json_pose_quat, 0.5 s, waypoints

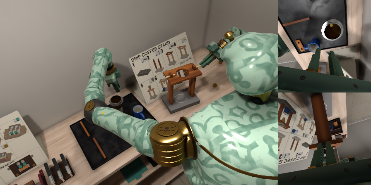R 546 -130 1081, -9 81 -59, -99 -11 0, 8. L 557 335 1051, -3 -17 -98, 99 -13 -1, 22. Base. Camera -245 353 1824, 68 -11 -72, -25 -96 -9
{"right": {"position": [0.546, -0.130, 1.081], "rotation": [0.303, -0.664, 0.593, 0.339], "gripper": 0.008}, "left": {"position": [0.557, 0.335, 1.051], "rotation": [0.056, 0.750, 0.656, -0.069], "gripper": 0.022}, "base": [0.000, 0.000, 0.000]}

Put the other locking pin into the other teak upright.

{"right": {"position": [0.543, -0.101, 1.082], "gripper": 0.000}}
